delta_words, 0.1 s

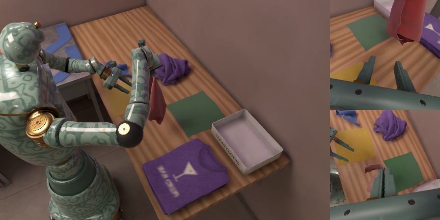R -85 784 887, 10 81 58, 91 -31 28, 2. L -221 976 975, 79 58 -20, -32 11 -94, 40. Base. Camera 1984, -3 77 64, 100 3 0

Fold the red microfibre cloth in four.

R right 0 open 3 L right 12 up 2 near 19 tipnear 2 ccw 7 tipright 2 B500500500
